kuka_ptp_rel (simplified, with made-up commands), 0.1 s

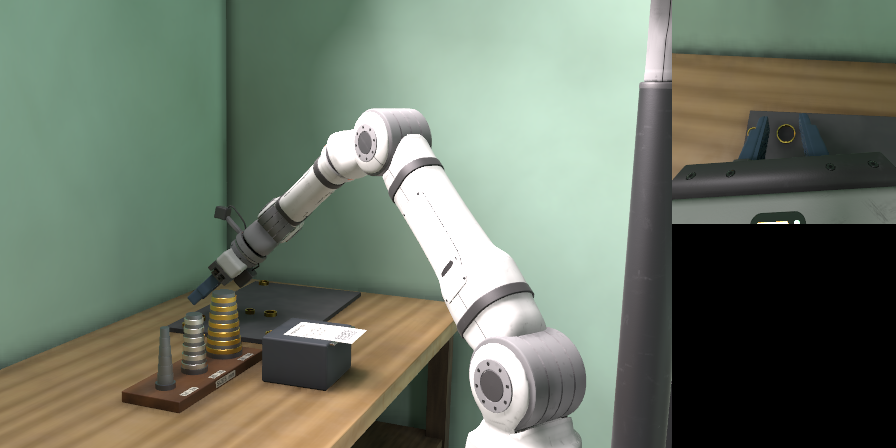R joints 35 42 81 59 37 92, 732 -331 62, 71 12 -69, 17 -99 0, 35. Torso joints 359. Base. Camera -77 1003 465, 36 -92 -17, -93 -37 2

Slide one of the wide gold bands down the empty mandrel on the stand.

PTP_REL {A1 -0.01, A2 0.61, A3 0.41, A4 1.26, A5 -0.52, A6 -1.55}
